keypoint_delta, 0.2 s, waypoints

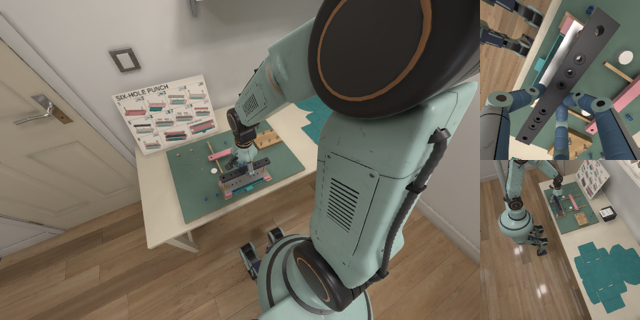R 17 557 345, 3 100 -2, -44 3 90, 19, tips 0 -31 147, 7 8 144, -8 8 143. Base. Head -26 56. Camera 1469, 0 83 56, 100 0 0

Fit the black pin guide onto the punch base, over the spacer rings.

R501503500493500513507500487t500513496i495492496m504495497 B500500500
